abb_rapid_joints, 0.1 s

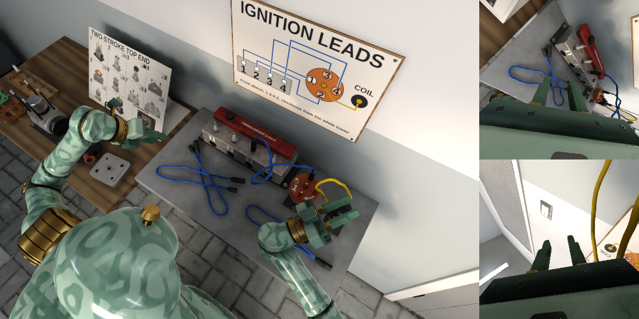R joints 46 30 -61 119 -27 -124 89, 526 -231 266, 73 -56 38, 68 65 -35, 33. L joints 15 54 20 137 -146 114 32, 437 334 206, 58 -28 -77, 39 -74 56, 34. Torso joints 270. Base. Camera 160 -168 948, 41 29 -86, 56 -83 -1
T_ROB_R: MoveAbsJ [45.6,29.6,-61.1,119.3,-27.0,-124.0,88.9], vmax, fine, tool0;
T_ROB_R: g_MoveTo 32.8;
T_ROB_L: MoveAbsJ [15.4,54.2,20.4,136.7,-145.6,113.9,31.6], vmax, fine, tool0;
T_ROB_L: g_MoveTo 33.7;
Set_torso [269.5];
Set_base [0.0,0.0,0.0];

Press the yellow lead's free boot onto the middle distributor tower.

T_ROB_R: MoveAbsJ [39.8,20.3,-53.5,122.9,-18.3,-127.5,85.0], vmax, fine, tool0;
Set_base [0.0,0.1,0.0];
